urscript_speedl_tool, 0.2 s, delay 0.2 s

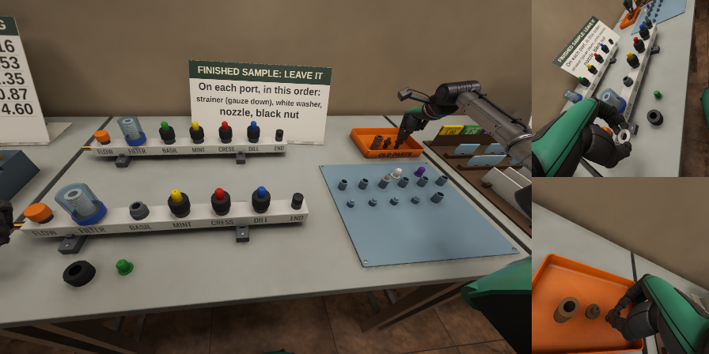R 480 368 599, 0 100 0, 28 0 96, 0, tips 17 35 124, 16 56 126, 7 45 63, -10 43 56, -22 42 51. L -392 291 148, 1 100 0, -63 1 -78, 18, tips 15 -29 124, 24 -63 126, 6 -62 125, -10 -42 57, -22 -41 52. Base. Head -19 36. Camera 407, 3 69 72, 100 -5 0

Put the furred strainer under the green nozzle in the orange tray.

speedl(in_tool([0.000, 0.000, 0.000, 0.00, 0.00, 0.00]), a=5) # right
rq_move(243) # right
set_thumb([-0.001, -0.011, -0.002]) # right
set_index([-0.004, 0.013, -0.004]) # right
set_middle([0.000, 0.000, 0.000]) # right
set_ring([0.000, 0.000, 0.000]) # right
set_little([0.000, 0.000, 0.000]) # right
speedl(in_tool([0.000, 0.000, 0.000, 0.00, 0.00, 0.00]), a=5) # left
rq_move(246) # left
set_thumb([0.000, 0.000, 0.000]) # left
set_index([0.000, 0.000, 0.000]) # left
set_middle([0.000, 0.000, 0.000]) # left
set_ring([0.000, 0.000, 0.000]) # left
set_little([0.000, 0.000, 0.000]) # left
set_base([0.000, 0.000, 0.00])
set_head([0.00, 0.00])
